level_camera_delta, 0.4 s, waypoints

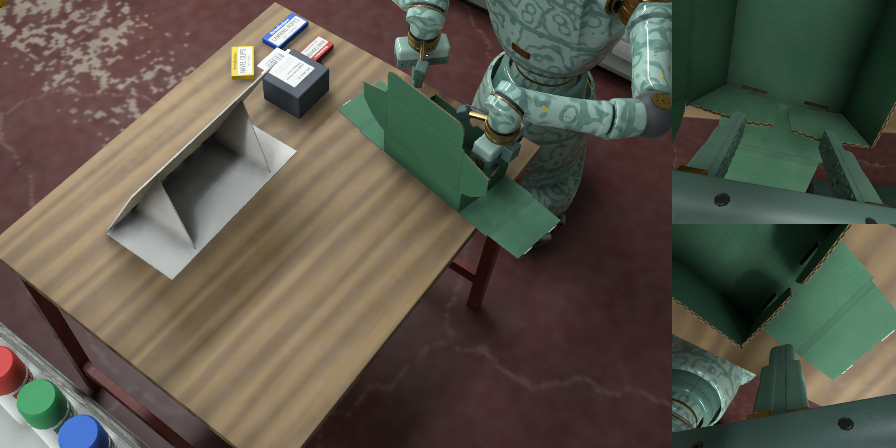R 190 1337 1261, -1 100 0, -99 -1 -13, 0. L 335 1370 1038, -1 100 -1, 72 1 70, 67. Base. Camera 1459, 0 84 55, 100 -1 0

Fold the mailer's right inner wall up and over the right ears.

R420519541500569500500 L499509498501500499501 B500500500
